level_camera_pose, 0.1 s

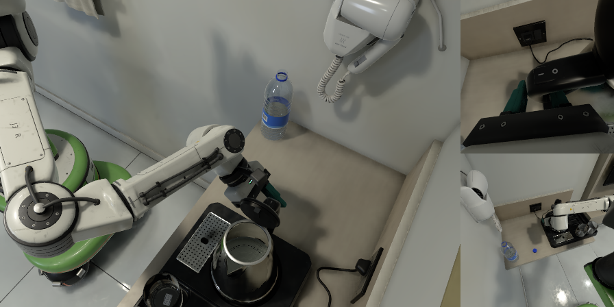R 101 778 368, 64 68 -36, -51 3 -86, 43. Camera 936, 0 83 56, 100 0 0
R525694342564568464449503414043

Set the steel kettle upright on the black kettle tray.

R525695342564568464449503414042
